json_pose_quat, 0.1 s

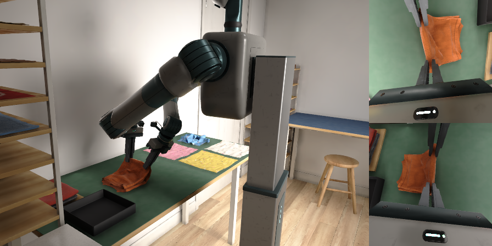R 454 -11 859, 52 4 -85, -18 -97 -16, 8. L 578 -30 862, -2 16 -99, 18 97 16, 10. Base. Camera -312 1059 1396, 45 -86 -24, -88 -47 2
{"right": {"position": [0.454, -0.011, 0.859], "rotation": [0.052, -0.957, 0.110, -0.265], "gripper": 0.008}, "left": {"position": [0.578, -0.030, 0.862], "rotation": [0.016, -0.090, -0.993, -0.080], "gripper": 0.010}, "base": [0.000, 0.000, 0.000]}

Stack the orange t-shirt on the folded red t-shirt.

{"right": {"position": [0.458, 0.009, 0.892], "rotation": [0.037, -0.958, 0.106, -0.264], "gripper": 0.004}, "left": {"position": [0.582, -0.010, 0.894], "rotation": [0.021, -0.091, -0.994, -0.062], "gripper": 0.005}}
